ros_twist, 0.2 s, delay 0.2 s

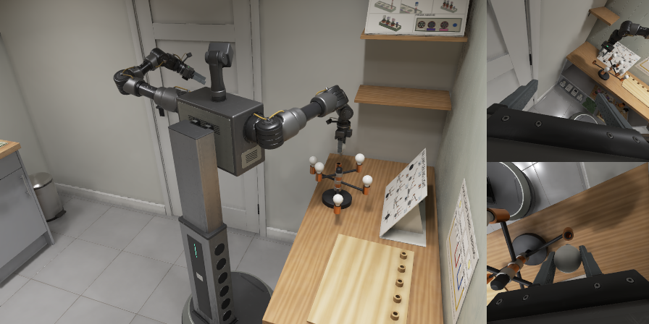R 672 -229 210, -1 0 -100, 97 24 -1, 43. L 389 509 518, 59 -59 -56, -64 -76 13, 110. Base. Camera -938 -1142 1186, 60 62 -50, 70 -72 -5

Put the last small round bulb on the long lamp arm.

right_twist: {linear: {x: 0.003, y: 0.001, z: -0.036}, angular: {x: 0.00, y: 0.00, z: 0.00}}
right_gripper: {position: 0.037}
left_twist: {linear: {x: 0.000, y: 0.000, z: 0.000}, angular: {x: 0.00, y: 0.00, z: 0.00}}
left_gripper: {position: 0.110}
cmd_vel: {linear: {x: 0.000, y: 0.000}, angular: {z: 0.00}}
